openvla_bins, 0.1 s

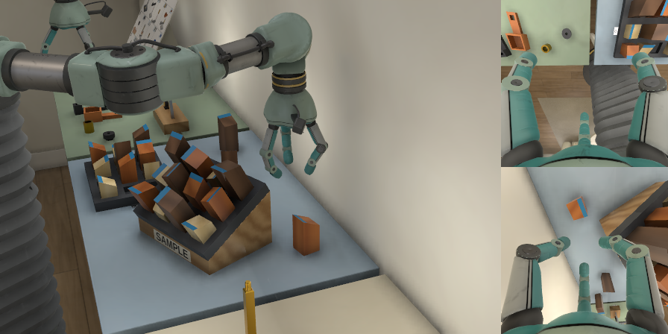R 76 -4 1218, 5 89 45, -92 -13 37, 51, tips 0 -33 147, 29 17 147, -29 17 147. L -428 -259 1619, 4 90 43, 74 26 -62, 142, tips 0 82 147, 71 -41 147, -71 -41 147. Base. Camera 681, -5 -90 -43

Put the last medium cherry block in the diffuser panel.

131 137 130 128 131 129 91 128 128 128 128 128 128 128 128 128 128 128 128 128 128 128 255 128 128 128 128 128 128 128 128 128 128 128 128
